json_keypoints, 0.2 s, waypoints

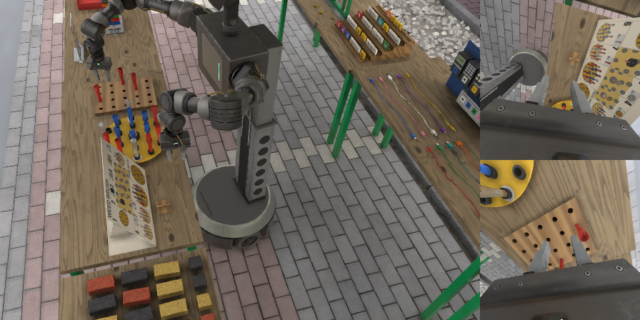R 551 -434 1003, 0 1 -100, 91 -42 -1, 42. L 420 320 1123, 0 0 -100, 98 -19 0, 42. Base. Camera 703 1362 2343, -31 -58 -75, -90 43 4
{"right": {"points": [551.6, -434.6, 1123.5, 523.1, -420.8, 1003.7, 579.0, -446.9, 1003.3]}, "left": {"points": [420.0, 319.5, 1243.4, 450.2, 313.7, 1123.4, 389.6, 325.6, 1123.5]}, "base": [0.0, 0.0, 0.000]}

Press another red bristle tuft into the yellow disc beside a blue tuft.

{"right": {"points": [582.8, -477.6, 1108.3, 554.8, -464.6, 988.3, 610.8, -490.7, 988.3]}, "left": {"points": [420.3, 319.2, 1243.5, 450.4, 313.5, 1123.4, 389.7, 325.4, 1123.5]}}
